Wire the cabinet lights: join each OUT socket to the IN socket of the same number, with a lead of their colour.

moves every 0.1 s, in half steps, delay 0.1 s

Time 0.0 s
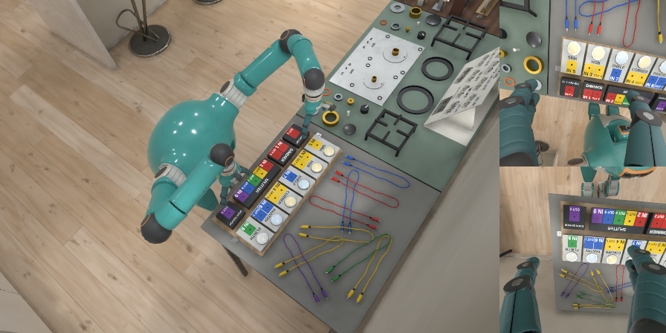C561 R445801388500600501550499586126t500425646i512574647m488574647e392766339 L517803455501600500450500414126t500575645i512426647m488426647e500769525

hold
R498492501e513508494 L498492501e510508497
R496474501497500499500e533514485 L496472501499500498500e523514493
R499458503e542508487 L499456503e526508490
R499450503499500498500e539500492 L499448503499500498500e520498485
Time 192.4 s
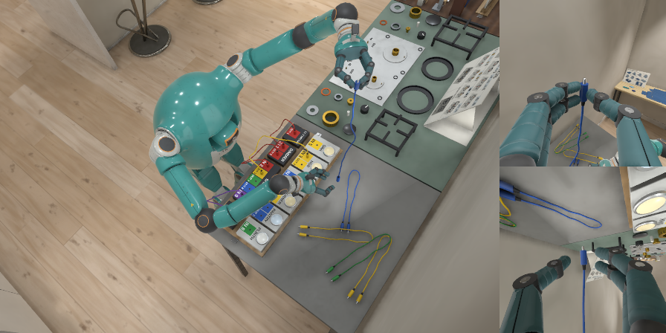C561 R529837408577557530463502593036t500473646i512526647m488526647e415824366 L541705415504509400400500496007t500513645i512490646m488490646e512755516

hold
hold
hold
hold
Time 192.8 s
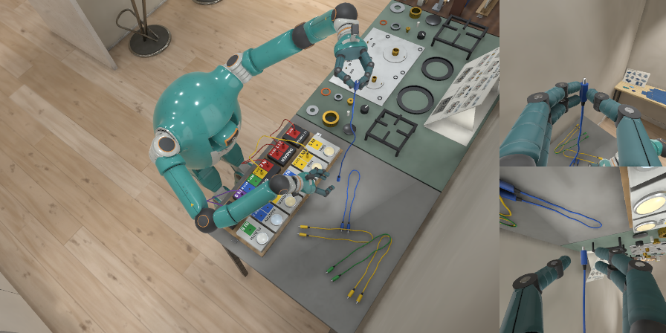C561 R529837408577557529463502593036t500473646i512526647m488526647e415824366 L541705415504509400400500496007t500513645i512490646m488490646e512755516

hold
R519502507t500505500i500495500m500495500
R538502513499498498500
R545502517i500495500
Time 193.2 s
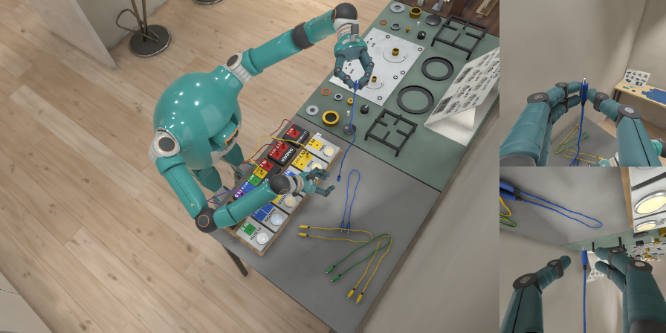C561 R530837408577557530463502593034t500474646i512525647m488525647e417824367 L541705415504509400400500496007t500513645i512490646m488490646e512755516

R543500516499500498500t500505499i500497499m500497499
R526500510t500501500i500499500m500499500 Lt500484492i500512495m500513494
hold
R500500500
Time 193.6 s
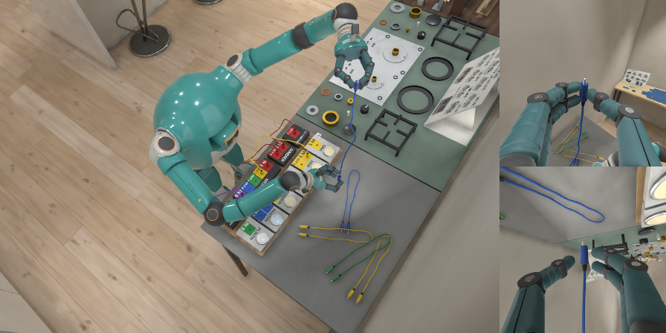C561 R539838411577556530462503592024t500480645i512520646m488521646e424823372 L541705415504509400400500496006t500513645i512490646m488490646e512755516

hold
L500500500
hold
hold
R503500503t500505500i500495500m500495500
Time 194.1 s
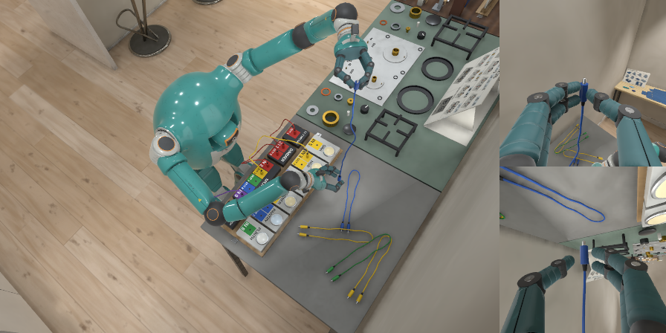C561 R539838411577556530462503592025t500479645i512521646m488521646e424823372 L541705415504509400400500496006t500513645i512490646m488490646e512755516

R506500506502502499500
Rt500505500i500495500m500495500
Rt500505500i500495500m500495500
Rt500505500i500495500m500495500
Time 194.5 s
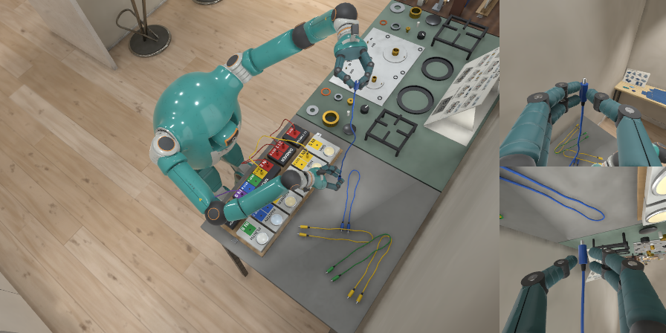C561 R539838412577556530463502593016t500484645i512516646m488516647e424823373 L541705415504509400400500496006t500513645i512490646m488490646e512755516

Rt500505500i500495500m500495500
Rt500505500i500495500m500495500
Rt500499500i500500499m500495500
Rt500504498i500496498m500498499
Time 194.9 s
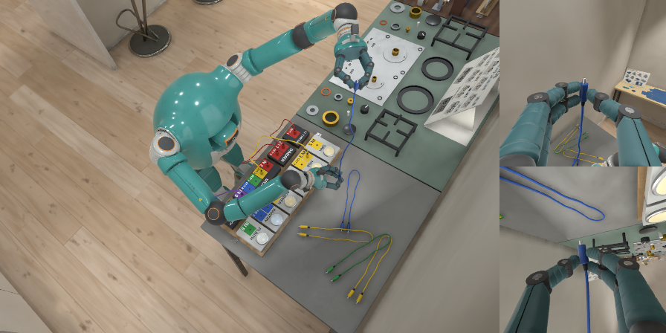C561 R539838412577556530463502593007t500488646i512513647m488511647e424823373 L541705415504509400400500496006t500513645i512490646m488490646e512755516

Rt500511495i500491497m500494497
Rt500517492i500488495m500491495
Rt500512494i500490496m500492496
Rt500511495i500489496
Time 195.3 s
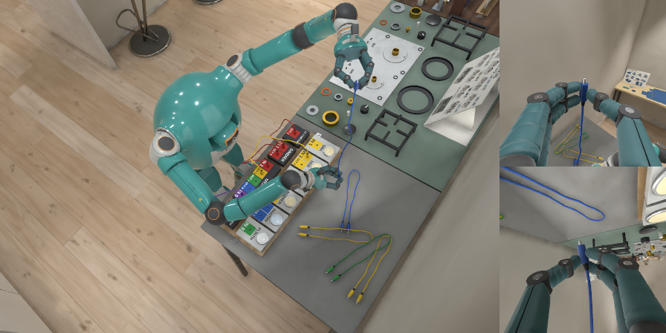C561 R539838412577556530463502593004t500490645i512512647m488509646e424823373 L541705415504509400400500496006t500513645i512490646m488490646e512755516

Rt500511495m500492497
Rt500512495
R500498500499500498500 L500504500501500502500
R496484493496498495500t500513494i500488495m500491496 L499522504500500515500
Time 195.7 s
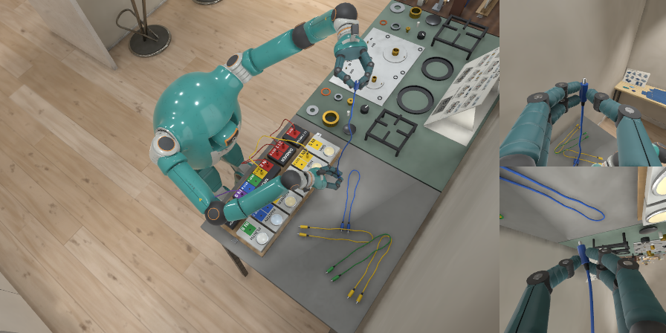C561 R539838412577556530463502593003t500490645i512512647m488509646e424823373 L541705415504509400400500496006t500513645i512490646m488490646e512755516

R489464485491496492500 L501544508503498529500
R479434475486494488500 L502576514508496550500
R475410466480492483500t500514494i500487495 L502604518509496568500
R471398461477492480500t500514493m500490496 L500620519510492579500
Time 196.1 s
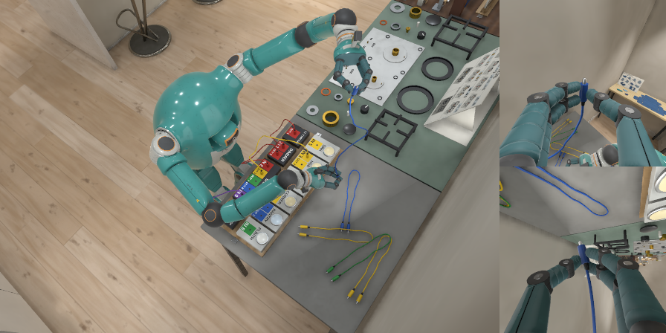C561 R537829409580553528461510591003t500490645i512512647m488509646e422820369 L541715416504512401403478494006t500513645i512490646m488490646e515760523

R471394461475492481500 L497622516513490582500e510536566
R471390461474492479500 L493626513514490584500e506528557
R472388465474492479500t500515493 L490626507514486584500e504524545
R475390466473494481500i500486494m500489495 L488628502517484585500e500522540
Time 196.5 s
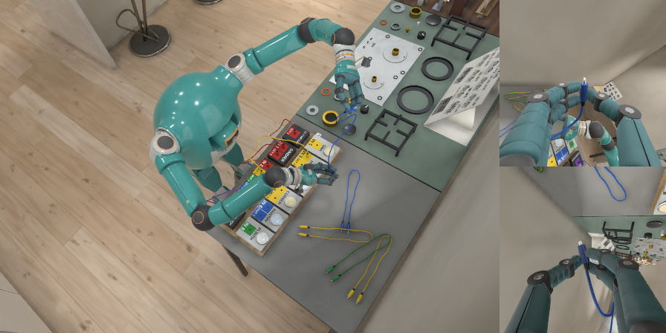C561 R531806400586544524459533585003t500491645i512512647m488509646e415810363 L540741420500521402433427484006t500513645i512490646m488490646e518768538

R478384469473494481500 L484622497516482583500
R481384473472496479500t500515492 L481620492518480582500
R484388476472496479500 L475624487518478582500
R486384477471498482500 L472620484520474582500
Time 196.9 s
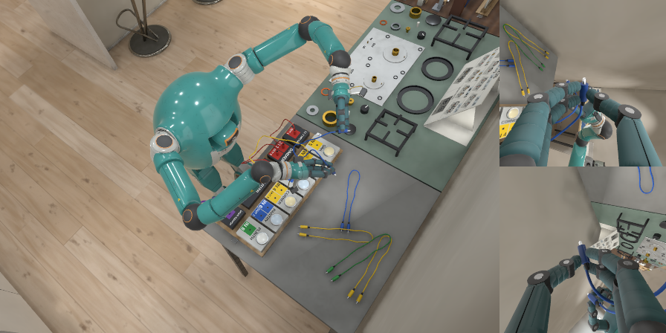C561 R526781393591535520463556574002t500491645i512512647m488509646e411798360 L537770419497532405492405469006t500513645i512490646m488490646e519772544

R487382479471498482500 L470618478521472579500
R489380485471498482500e499438511 L464616472519470580500e503492476
R493382485471500482500 L462614468520468577500
R494380489471500482500 L459610465521468573500
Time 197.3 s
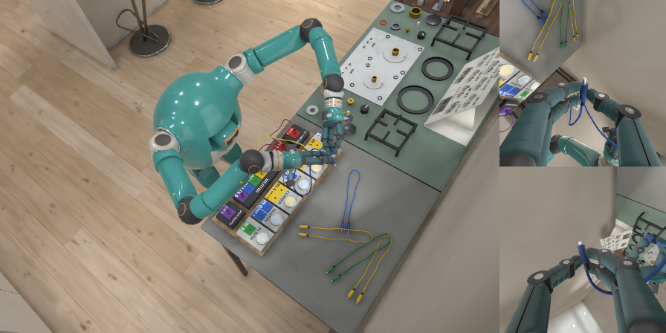C561 R523754389595526515471576558002t500491644i512512647m488509646e411786362 L530796415493542409554425462006t500513645i512490646m488490646e520773542

R498382492471500482500 L456612461521466573500
R499386496472502484500 L456606461520464569500
R499392498474502485500 L459598463521466565500
R499414498479502488500 L470574472516472550500
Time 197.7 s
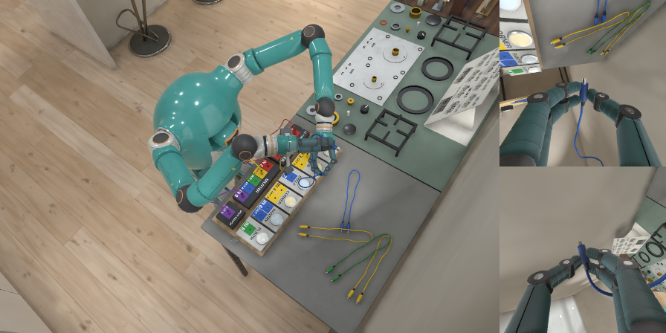C561 R523728387598516510482590540002t500491644i512512647m488509646e414773368 L520821407490551414592472473006t500513645i512490646m488490646e520770529

R499444498487502492500 L481550481510482532500
R500472500492502496500 L489524491505492515500
hold
L500498500
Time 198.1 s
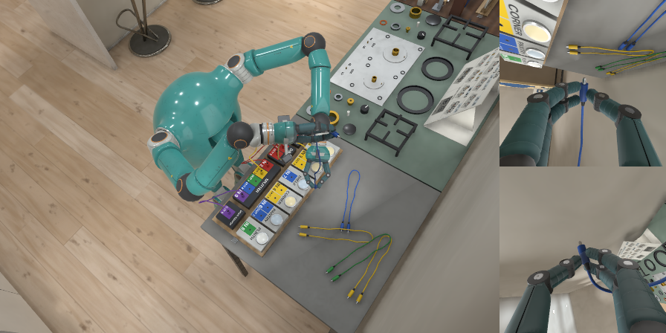C561 R523715386599511507488595530002t500491644i512512647m488509646e416765373 L515833402488555417599500486006t500513645i512490646m488490646e520770519

L500500500500500500500
hold
hold
Lt500488495i500510496m500510495
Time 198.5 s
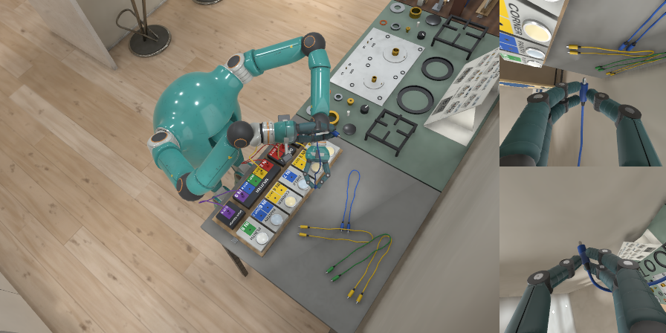C561 R523715386599510507488595529002t500491644i512512647m488509646e416765373 L515833402488555417599500486006t500513645i512490646m488490646e520770519

L500498500t500496499i500503499m500504499
Lt500501500i500499500m500499500
Lt500502500i500498500m500498500
Lt500503500i500497500m500497500
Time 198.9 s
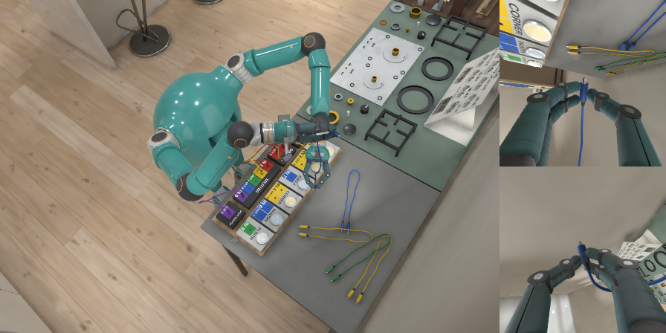C561 R523715386599510507488595530002t500491644i512512647m488509646e416765373 L515833402488555417599500486009t500514646i512489647m488489647e520770519

Lt500506500i500493500m500493500
Lt500512500i500487500m500487500
Lt500509500
Lt500506500m500492500
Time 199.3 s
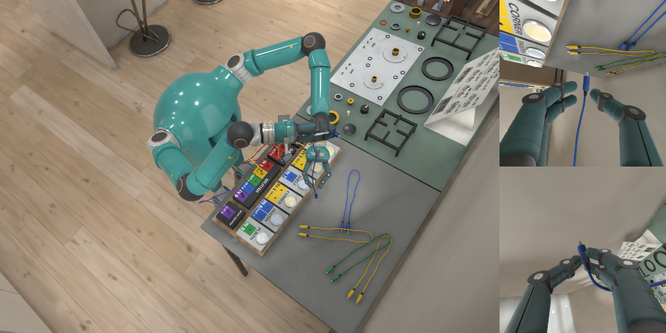C561 R523715386599510507488595530002t500491644i512512647m488509646e416765373 L515833402488555417599500486022t500521646i512482646m488482646e520770519

hold
hold
Li500499500
L501502502
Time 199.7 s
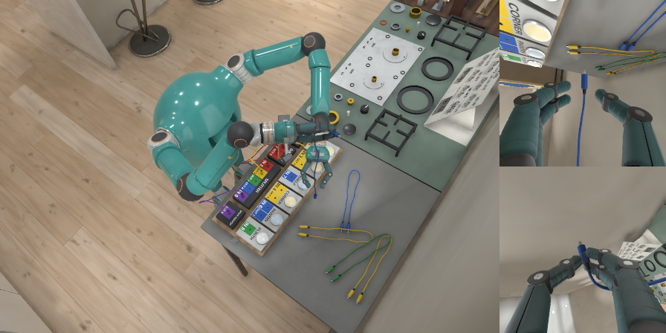C561 R523715386599510507488595530002t500491644i512512647m488509646e416765373 L515833402488555417599500486035t500527646i512475646m488474646e520770519

L501512510
L502524520
L504530526
L503526524
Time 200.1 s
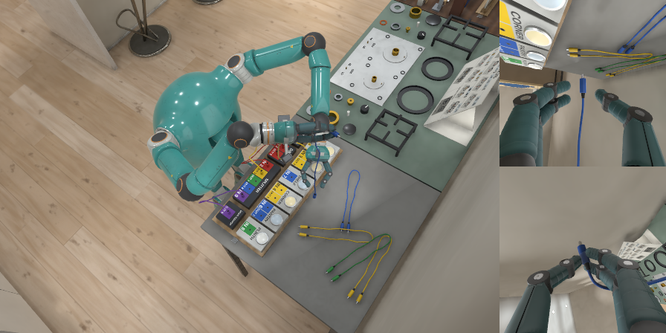C561 R523715386599510507488595530002t500491644i512512647m488509646e416765373 L516835404488555417599500486036t500527646i512474647m488474646e521771521

L502516514
hold
hold
hold
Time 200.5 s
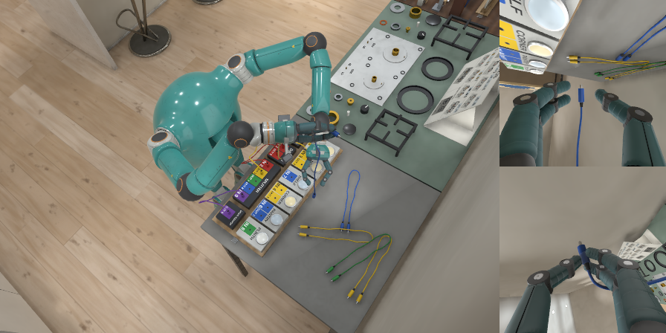C561 R523715386599510507488595530002t500491644i512512647m488509646e416765373 L516839408488554417599500486036t500527646i512474647m488474646e522773523

hold
hold
hold
L495494477506500505500t500495500i500504500m500504500
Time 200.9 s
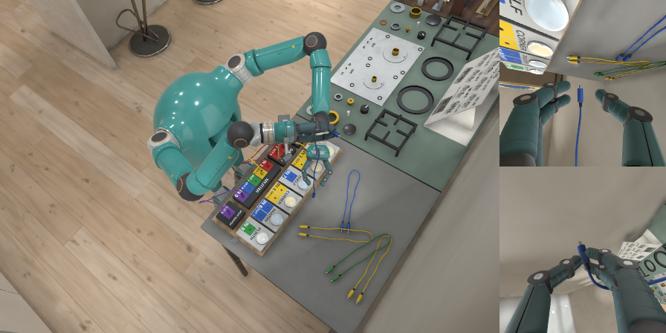C561 R523715386599510507488595530002t500491644i512512647m488509646e416765373 L516839408488555417599500486036t500527646i512474647m488474646e522773523

L491488452513500508500i500505500m500505500
L489488440511500507500i500505500
L491494444506498505500t500495498i500503499
L494500468t500499500i500501500
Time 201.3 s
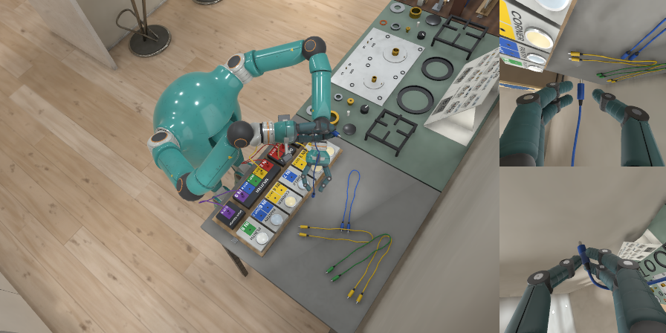C561 R523715386599510507488595530002t500491644i512512647m488509646e416765373 L515837399486559421599505486027t500522646i512478646m488478646e520772514

L499498490m500501500
hold
hold
hold
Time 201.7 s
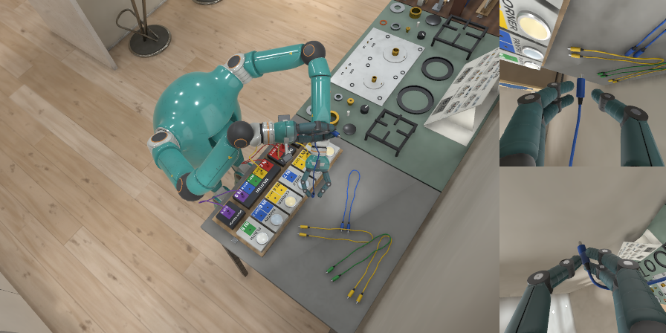C561 R523715387599510507488595530002t500491644i512512647m488509646e416765373 L514837395486560421599506487025t500521646i512479646m488479646e520771510

Lt500499500
L499502503503502501500t500495500i500505500m500504500
L495502506t500495500
Lt500495500i500505500m500504500
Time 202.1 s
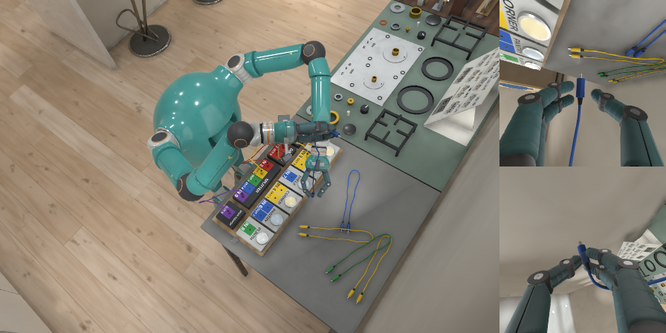C561 R523715386599510507488595530002t500491644i512512647m488509646e416765373 L514837395485560422599506486023t500520646i512480646m488480646e520772510

L499498503501500502500t500495500i500505500m500504500
L500500500t500495500i500505500m500504500
L500500500500500500500t500495500i500505500m500504500
Lt500495500i500505500m500505500
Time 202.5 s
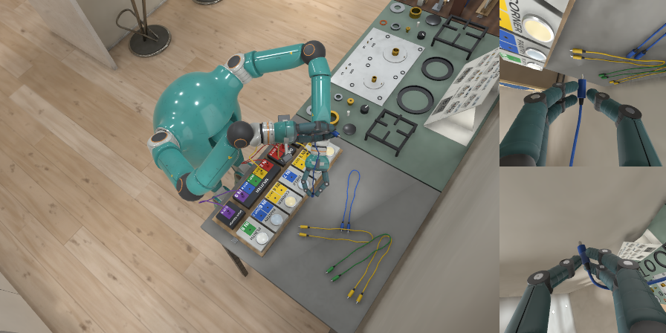C561 R523715386599510507488595530002t500491644i512512647m488509646e416765373 L514837396484561422599508486011t500513646i512486647m488485646e520772510

L500500500t500500499i500502500m500502500
Lt500493497i500504498m500504498
Lt500487494i500509496m500509496
Lt500482491i500512494m500512494
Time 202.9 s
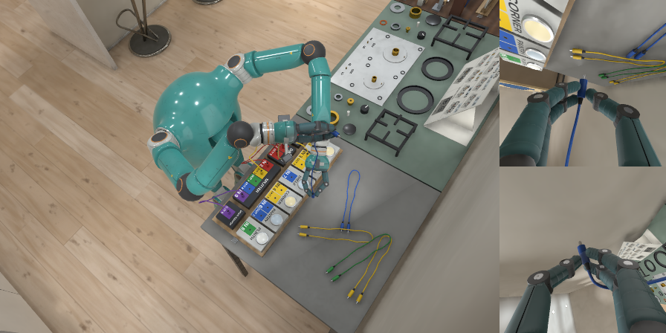C561 R523715386599510507488595530002t500491644i512512647m488509646e416765373 L514837396484561422599507486007t500512646i512489647m488487647e520772510

Lt500484492m500512495
Lt500484492i500513495m500513495
Li500511496
hold
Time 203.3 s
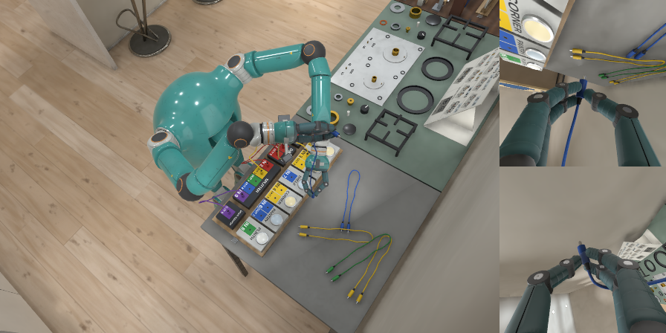C561 R523715386599510507488595530002t500491644i512512647m488509646e416765373 L514837396484561422599507486003t500509645i512490646m488488646e520772510

Li500511495
hold
R499502498
R491518497506496505500 L494498502500502500500
R477538495511492509500 L485498505502506499500
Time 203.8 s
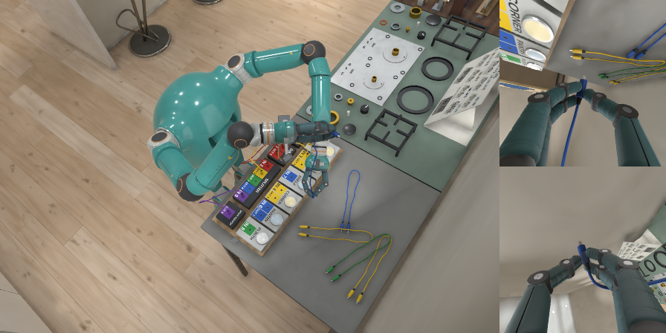C561 R522715386599511508487595530002t500491644i512512647m488509646e416765373 L513837396484561422599507486003t500509645i512491646m488488646e520772510

R457568489518486517500 L473498508504510499500
R441594485524480524500e450552449 L466496511504514501500
R436604483526478528500 L456494514504518501500
R434606485526480529500 L447496519506522500500
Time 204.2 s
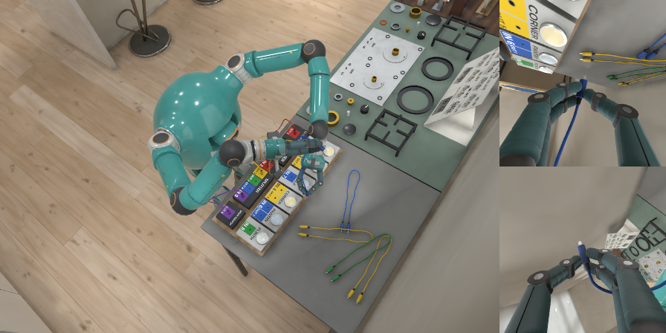C561 R512732384595522521471586541002t500491644i512512647m488509646e409774364 L507837398478563425597508478003t500509645i512491646m488488646e520771511

R435610487527480533500 L443494520506524500500
R435612487526480536500 L440494521504526501500
R436612489524480536500 L440494521504526501500
R439612494524482536500e456548480 L439494519505526503500
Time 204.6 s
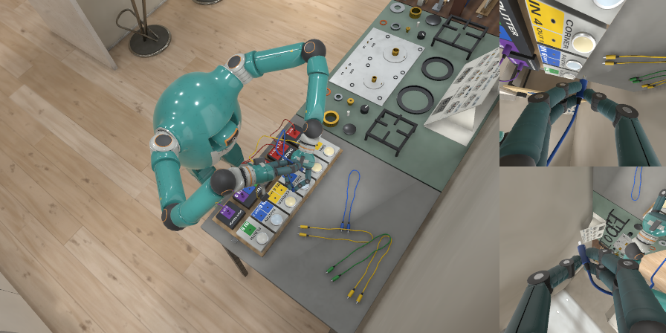C561 R498756381583538540445567550002t500491644i512512647m488509646e398787356 L494836403465565433591509460003t500509645i512491646m488488646e520772512

R445614499522484537500e462544485 L437494520505526503500
R449614504521486540500e467544489 L435494521505528503500
R451616509522486541500e472542492 L437494520503526503500
R451620511520486542500e473542494 L440496521501526504500
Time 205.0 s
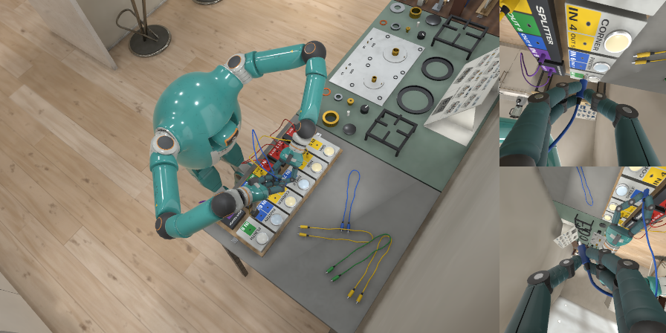C561 R485781381565551556424539552002t500491644i512512647m488509646e390797353 L479834407451567444582512443003t500509645i512491646m488488646e520773511

R457618516515486541500 L440494521501526504500
R460618521513488542500 L439494519503526503500
R461618523513490542500 L439498519501526504500
R463620522511490543500e496538501 L439504519502528506500
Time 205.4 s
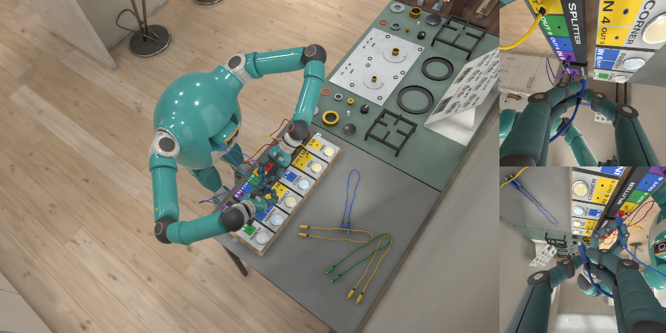C561 R475808385541561568412507547002t500491644i512512647m488509646e385807352 L466833412440566456569514429003t500509645i512491646m488488646e521775509

R471614520509490541500e506532505 L448512514502528506500
R478600517507492536500e513530507 L459520509500524506500
R487582512505494522500e504528505 L464530507499516504500
R492570509 L470544505
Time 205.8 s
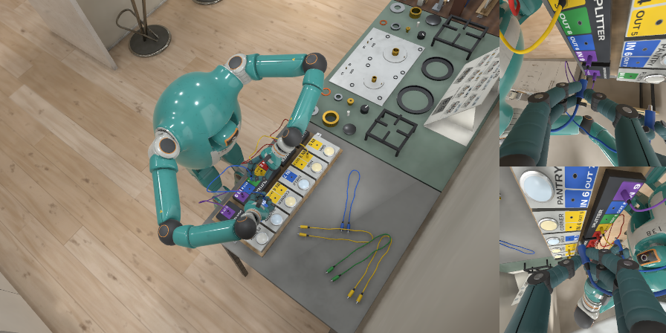C561 R468832390519564574411479541002t500491644i512512647m488509646e385815353 L455836415430564468553517417003t500509645i512491646m488488646e521780503

R498562507 L478548503
R501562508 L485550499
R502558508 L492552496
R504550505 L497546497
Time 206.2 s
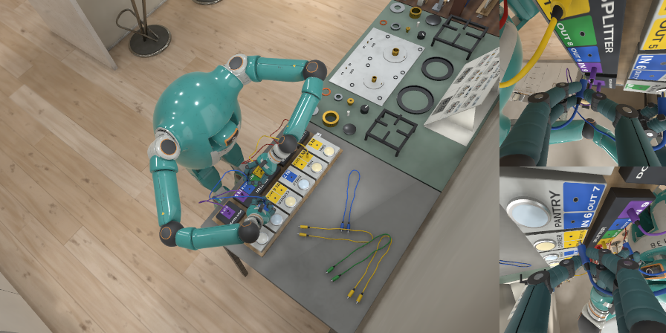C561 R468846392518564575411478540002t500491644i512512647m488509646e384822354 L450847415429564469552518417003t500509645i512491646m488488646e521786499

R503528501 L499526498
R502510499
hold
hold
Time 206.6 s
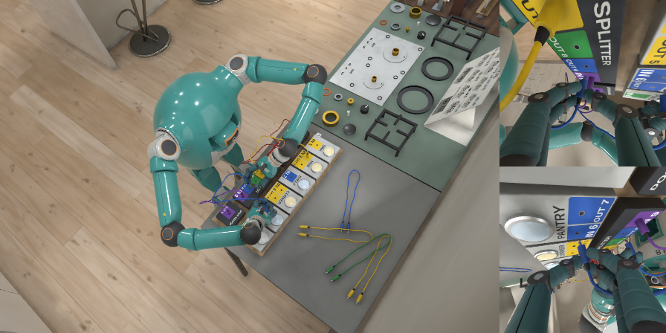C561 R468851392518564575411478540002t500491644i512512647m488509646e384826355 L450852415429564469552517417003t500509645i512491646m488488646e521789497

hold
hold
hold
hold
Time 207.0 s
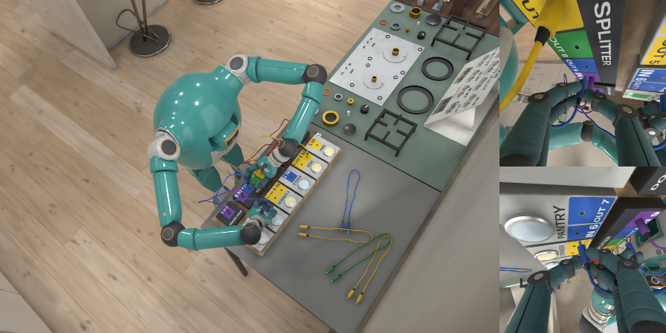C561 R468851392518564574411478540002t500491644i512512647m488509646e384826355 L450852415429564469552518417003t500509645i512491646m488488646e521789498

hold
hold
hold
hold
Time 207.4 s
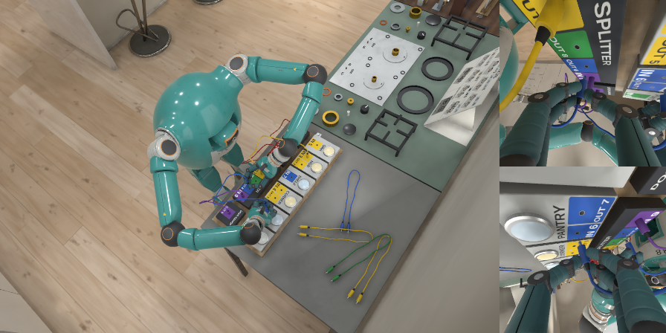C561 R468851392518564574411478540002t500491644i512512647m488509646e384826355 L450852415429564469552518417003t500509645i512491646m488488646e521789498

hold
R500502500498500501500 L500502500
R502510499495498506500 L503512503502500499500
R504520499493496511500 L506520505
R503520503 L501518502
